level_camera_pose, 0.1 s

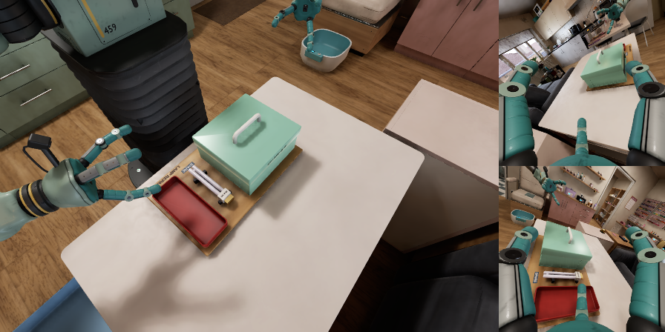R -221 378 246, 85 7 53, 52 7 -85, 141, tips 0 -79 147, 68 39 147, -68 39 147. L 152 382 730, -26 7 -96, -96 4 27, 141, tips 0 78 147, 68 -39 147, -68 -39 147. Base. Camera 610, -1 86 52, 100 1 0
R445594312585507553552507415141t500500500i500500500m500500500 L538595432474507404404504527141t500500500i500500500m500500500 B500500500

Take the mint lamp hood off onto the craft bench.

R445595312584510553553494416121t500511500i491495500m509495500 L536596430475511404405518527121t500490500i490506500m510506500
